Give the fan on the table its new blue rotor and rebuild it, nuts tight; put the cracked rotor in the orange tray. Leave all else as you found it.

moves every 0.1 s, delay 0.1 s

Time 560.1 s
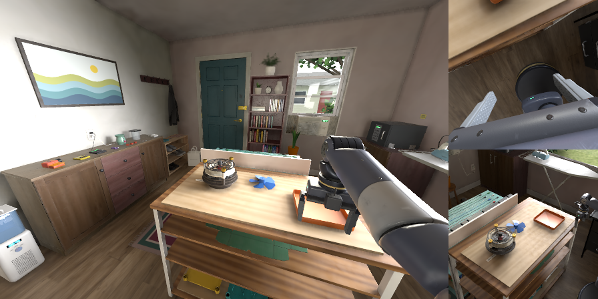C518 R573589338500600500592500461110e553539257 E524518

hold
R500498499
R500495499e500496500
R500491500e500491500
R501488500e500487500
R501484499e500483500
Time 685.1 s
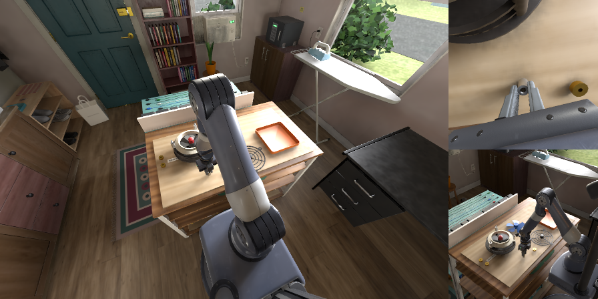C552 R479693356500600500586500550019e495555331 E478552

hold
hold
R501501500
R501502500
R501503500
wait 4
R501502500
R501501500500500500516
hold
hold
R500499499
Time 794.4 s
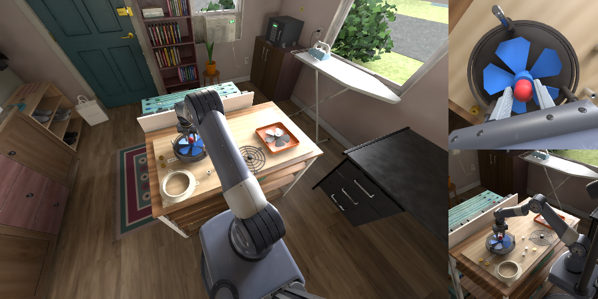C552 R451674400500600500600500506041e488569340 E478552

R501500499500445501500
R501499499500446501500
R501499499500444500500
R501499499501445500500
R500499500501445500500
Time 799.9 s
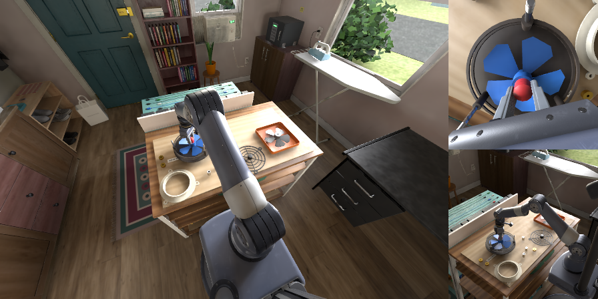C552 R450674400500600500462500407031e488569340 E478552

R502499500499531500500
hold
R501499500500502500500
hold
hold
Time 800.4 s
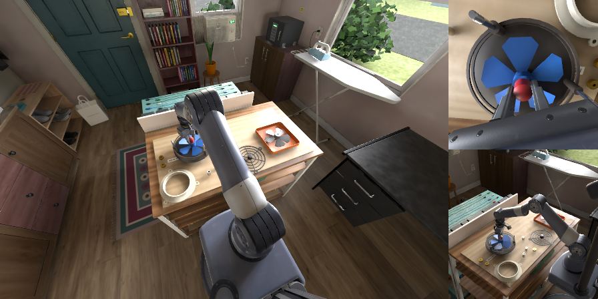C552 R450674400500600500430500428031e488569340 E478552

R502499500500499500510
hold
hold
hold
R500499499500497500500
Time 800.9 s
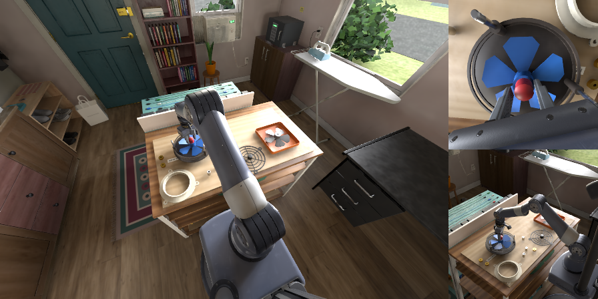C552 R451674400500600500431500428041e488569340 E478552

R500499499500481500500
R501499499500464500500
R501499499500455500500
R501499499500454500500
R501500499500453500500
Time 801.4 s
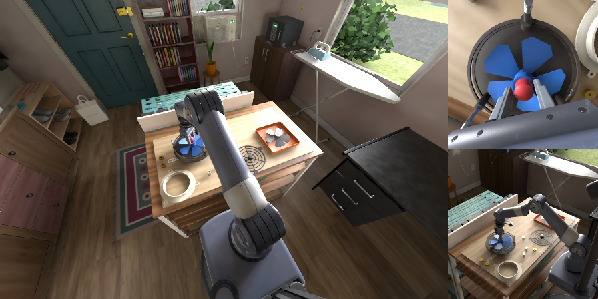C552 R451674400500600500477500403041e488569340 E478552

R501500499500452500500
R501499500500454500500
R501499500500453500500
R501499499500452501500
R501499499500453501500
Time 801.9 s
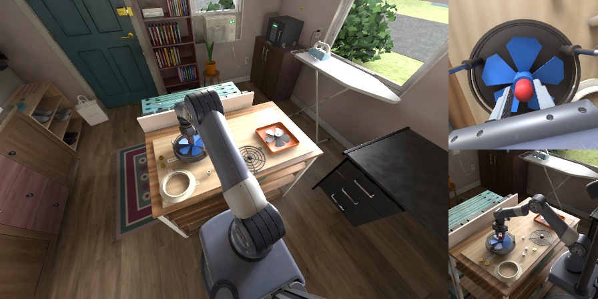C552 R451674400500600501562500421041e488569340 E478552

R501499500500455500500
R501499500500457500500
R501499499500473500500
R501499499
R501500499500499500500
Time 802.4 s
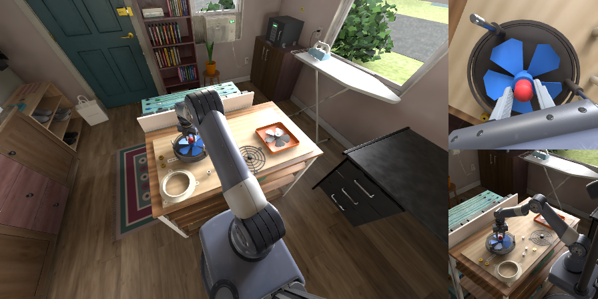C552 R451674400500600500597500476041e488569340 E478552

hold
R501499500500500500494
hold
R501499499500500500494
R501499499500500500494
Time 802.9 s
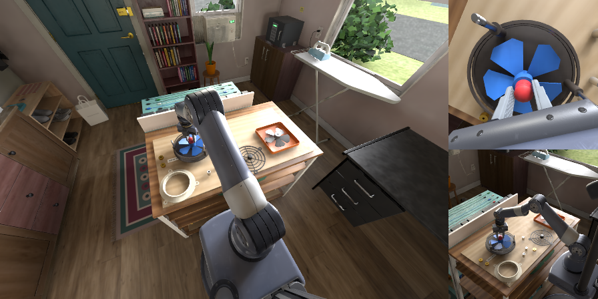C552 R451674400500600500597500477034e488569340 E478552

hold
R500499499500500500494
hold
R501499499500500500494
R501499499500503500500
R501499499500519500500
R501500499500536500500
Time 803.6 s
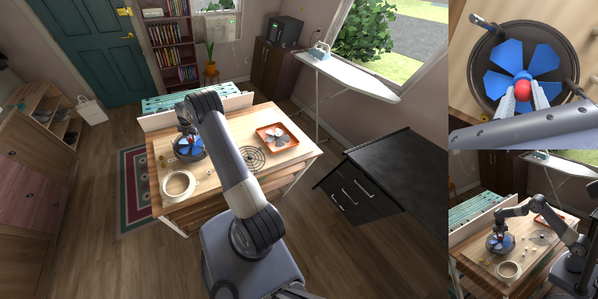C552 R451674400500600500596500471031e488569340 E478552

R500500499500544500500
R500500500500547500500
R500501500500547500500
R500501500500547500500
R500501500500545500500
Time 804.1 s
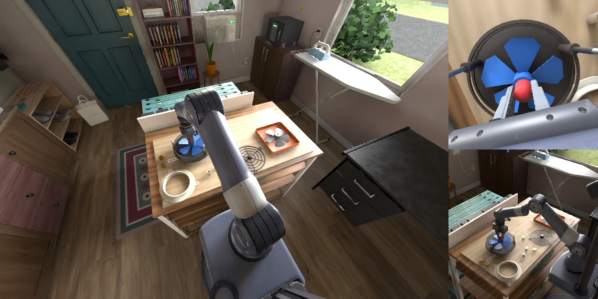C552 R451674400500600500542500409031e488569340 E478552

R500502500500541500500
R500502500500534500500
R500502500500527500500
R500502501500518500500
R500502501500511500500
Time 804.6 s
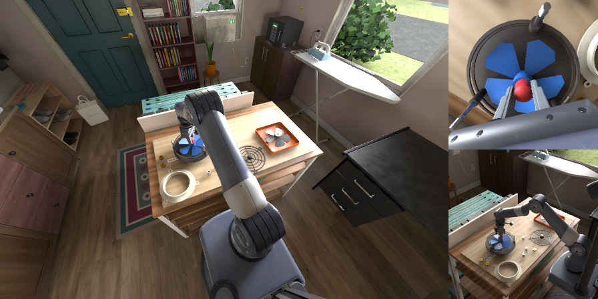C552 R451674400500600500480500402031e488569340 E478552

R500502501500505500500
R500502501500502500500
hold
hold
R500502501500502500500
R500502501500504500500
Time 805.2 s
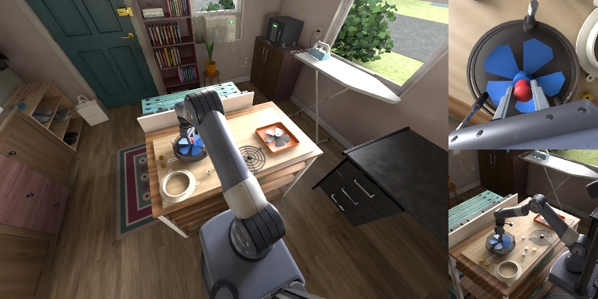C552 R451674400500600500474500403031e488569340 E478552

R500502501500506501500
R500502501500508501500
R500502501500508500500
R501502501500507500500
R501502500500505500500
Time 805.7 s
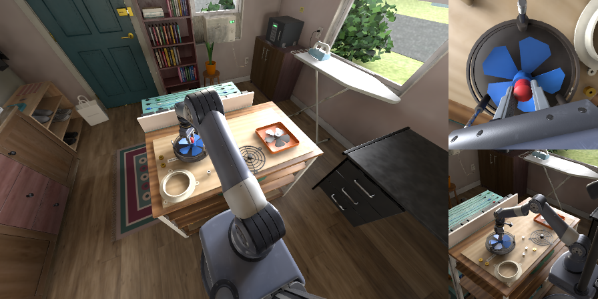C552 R450674400500600500465500407031e488569340 E478552

hold
hold
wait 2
R501501500
R501500500500502500516
hold
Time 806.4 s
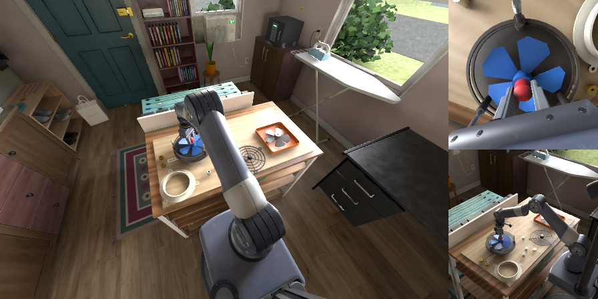C552 R450674400500600500461500408031e488569340 E478552

hold
hold
R501497500
R501489500
R501478499
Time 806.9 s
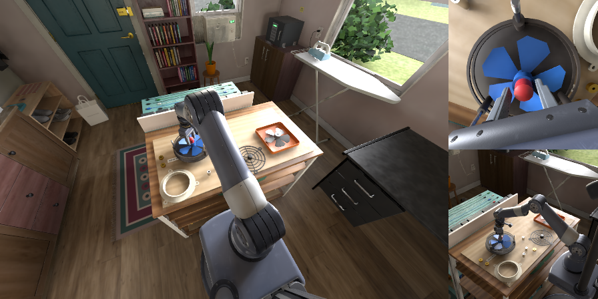C552 R451674400500600500460500408047e488569340 E478552

R501467498500498500500
R501461496500495500494
R501467490500485500500
R501477481500473500494
R501489472500461500500
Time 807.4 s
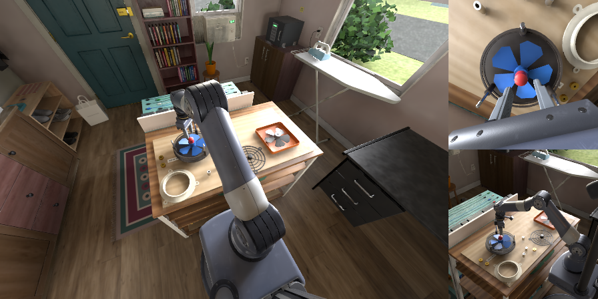C552 R451658397500600500475500403036e490561334 E478552

R501496467500452500494
R501499465500449500500
R500499464500447500497
R501499465499448500500
R501499464499447500500
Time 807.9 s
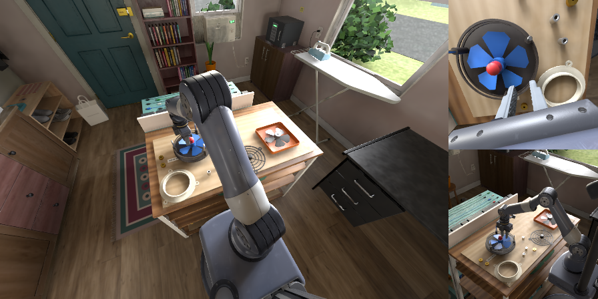C552 R451656381500600501553501415026e492550324 E478552

R501499465500448500500
R501499465500448500500
R501499465499447500500
R501500465499448500500
R501500465500448500500
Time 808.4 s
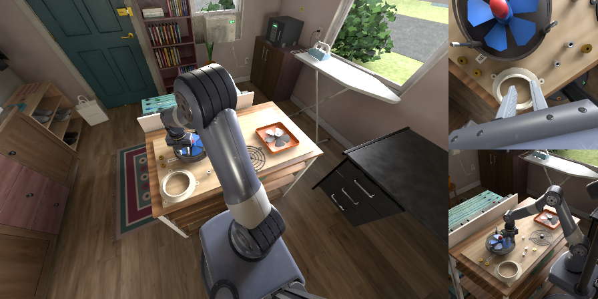C552 R451656362500600501600500499026e494543313 E478552

R501502467500448500500
R501507469500447500500
R501513472499448500500
R501520476499447500500
R500524480500448500500
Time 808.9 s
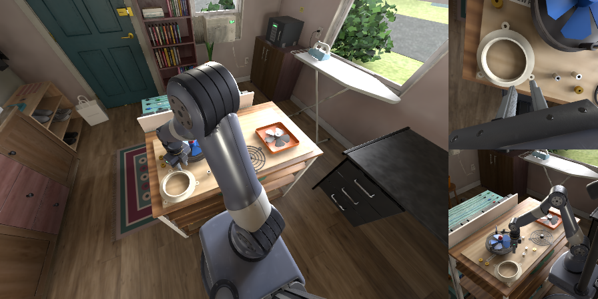C552 R451660343500600500547500588026e494539305 E478552

R500528480500448500500
R501529481500448500500
R501529481500448501500
R501528482500449501500
R501529484500455500500
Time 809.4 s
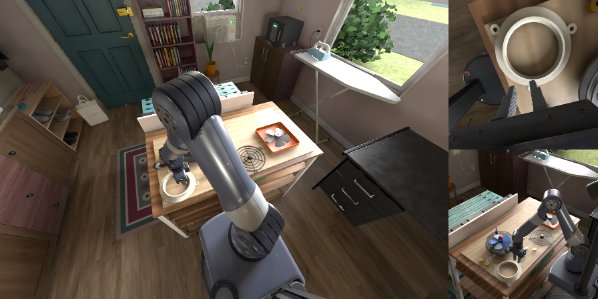C552 R452676333500600500453499588026e487543307 E478552

R501528488500464500500
R501522493500479500500
R501515496500491500500
hold
R501501500
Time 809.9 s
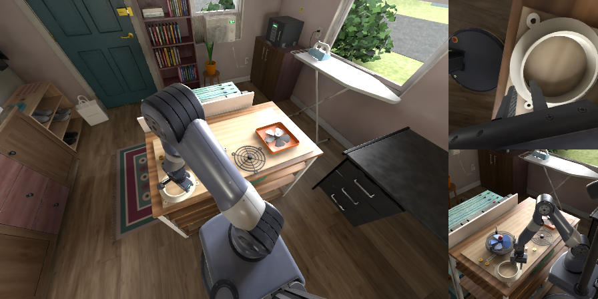C552 R452688328500600500418500558026e478551310 E478552

hold
hold
R501503500
R501508500
R501513500
R501516500
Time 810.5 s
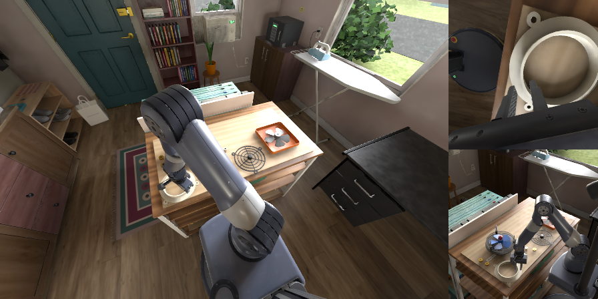C552 R452690328500600500419500558026e476552311 E478552

R501514500
R501509500
R501504500
hold
hold
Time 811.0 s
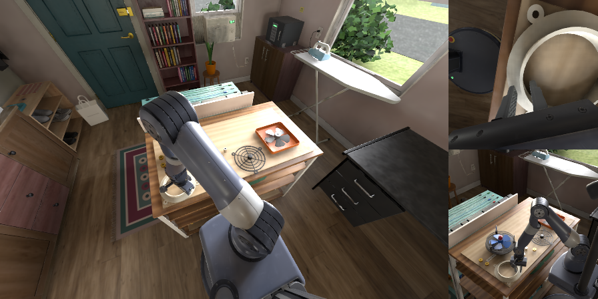C552 R452696328500600500419500558026e473557314 E478552

R501499500500500500494
hold
R501500499500500500494
R501500499500500500494
R501499500500500500494
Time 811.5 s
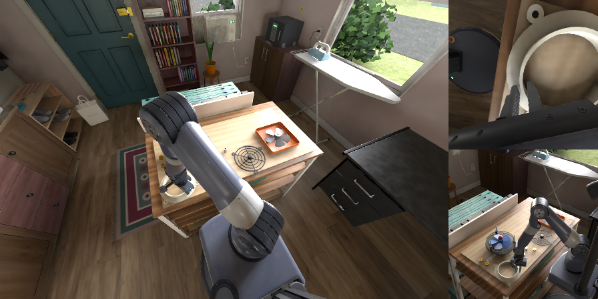C552 R452696328500600500419500558014e473557314 E478552

R501499500500500500495
R501499500500500500497
R501500500500500500497
hold
hold
R501500500500500501497
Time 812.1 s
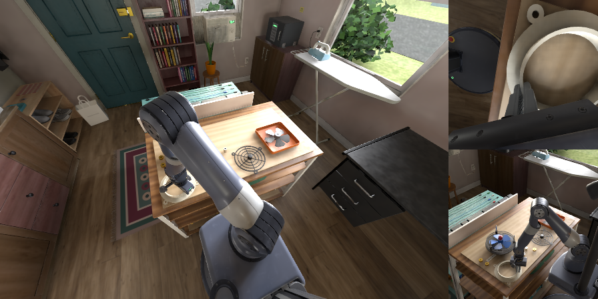C552 R452696328500600500419500558005e473557314 E478552

hold
hold
R501493499500501500504
R501485499
R501476500
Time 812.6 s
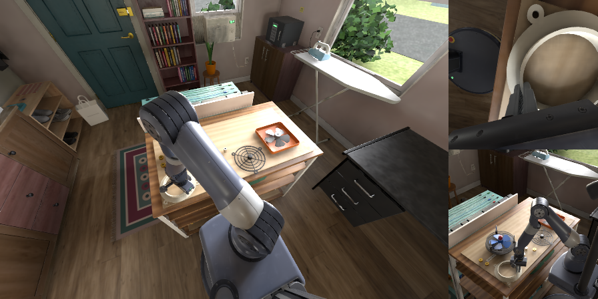C552 R452695328500600500419500559004e473556313 E478552

R501470500
R501467500
R501467500
R501467500
R501467500
